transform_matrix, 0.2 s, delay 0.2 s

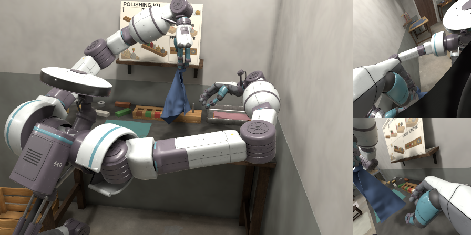R 726 -248 987, -61 49 -62, 62 78 1, 37, tips 22 30 153, 30 87 155, 6 87 155. L 629 -164 1176, 0 0 -100, 72 70 1, 0, tips 21 -45 152, 30 -60 154, 6 -58 153. Base. Camera -586 -866 1582, 78 46 -43, 52 -85 3
right matrix: -0.489 0.622 -0.611 0.726 0.381 0.783 0.491 -0.248 0.784 0.007 -0.620 0.987; gripper: 0.037; thumb: 0.022 0.030 0.153; index: 0.030 0.087 0.155; middle: 0.006 0.087 0.155
left matrix: -0.699 0.715 0.005 0.629 0.715 0.699 0.004 -0.164 0.000 0.006 -1.000 1.176; gripper: 0.000; thumb: 0.021 -0.045 0.152; index: 0.030 -0.060 0.154; middle: 0.006 -0.058 0.153
base: 0.000 0.000 0.000

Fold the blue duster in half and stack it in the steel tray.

right matrix: -0.459 0.671 -0.582 0.723 0.412 0.741 0.530 -0.253 0.787 0.004 -0.616 0.988; gripper: 0.038; thumb: 0.022 0.029 0.154
left matrix: -0.816 0.578 0.005 0.629 0.578 0.816 -0.001 -0.165 -0.005 0.002 -1.000 1.176; thumb: 0.024 -0.061 0.146; index: 0.029 -0.047 0.148; middle: 0.006 -0.054 0.151
